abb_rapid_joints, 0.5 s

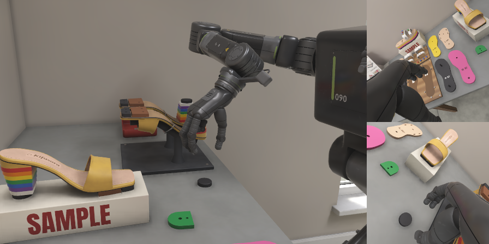R joints 109 41 -104 132 54 -78 92, 427 -100 93, 2 0 -100, 100 9 2, 53, tips 15 12 125, 23 80 126, 6 80 125, -10 40 66, -21 39 59. L joints 120 71 -58 133 100 -107 63, 325 265 314, 0 0 -100, -100 0 0, 96, tips 15 12 123, 21 -106 124, 4 -106 125, -13 -107 122, -28 -104 102. Torso joints 215. Base. Camera 708 534 343, -32 -91 -27, -94 33 1
T_ROB_R: MoveAbsJ [109.3,41.1,-104.1,132.3,54.1,-78.2,92.4], vmax, fine, tool0;
T_ROB_R: g_MoveTo 52.9;
T_ROB_R: Set_thumb [14.9,12.0,124.7];
T_ROB_R: Set_index [23.4,79.8,125.5];
T_ROB_R: Set_middle [6.4,80.1,125.4];
T_ROB_R: Set_ring [-10.1,40.1,66.3];
T_ROB_R: Set_little [-21.1,39.4,59.2];
T_ROB_L: MoveAbsJ [120.0,70.7,-58.4,133.1,99.7,-106.7,62.6], vmax, fine, tool0;
T_ROB_L: g_MoveTo 96.0;
T_ROB_L: Set_thumb [15.1,12.0,123.1];
T_ROB_L: Set_index [21.1,-105.7,124.2];
T_ROB_L: Set_middle [4.0,-106.2,125.3];
T_ROB_L: Set_ring [-12.5,-106.9,121.5];
T_ROB_L: Set_little [-28.1,-104.4,102.2];
Set_torso [214.8];
Set_base [0.0,0.0,0.0];

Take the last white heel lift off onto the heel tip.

T_ROB_R: MoveAbsJ [120.9,54.9,-96.3,135.4,72.0,-85.5,84.4], vmax, fine, tool0;
T_ROB_R: g_MoveTo 52.1;
T_ROB_R: Set_thumb [14.8,12.8,124.6];
T_ROB_R: Set_index [23.4,80.0,125.5];
T_ROB_R: Set_middle [6.3,80.0,125.4];
T_ROB_R: Set_ring [-10.2,40.0,65.8];
T_ROB_R: Set_little [-20.7,39.4,59.4];
T_ROB_L: MoveAbsJ [119.9,70.7,-58.4,133.1,99.6,-106.6,62.7], vmax, fine, tool0;
Set_torso [215.8];
